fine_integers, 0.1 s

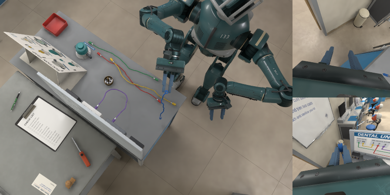R 606 6 1447, 81 42 -41, 47 -88 1, 13. L 446 268 1060, 45 42 -79, 67 -74 -1, 47. Base. Camera 940 125 2431, -25 -16 -95, -58 81 2
60646,585,144702,-23689,-6004,-15409,1254,44618,26824,105987,-25786,-9935,-8854,4699,0,0,0

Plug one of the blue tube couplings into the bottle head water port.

60606,533,144722,-23682,-5999,-15412,35,44585,26799,106034,-25781,-9933,-8865,4699,362,675,-76
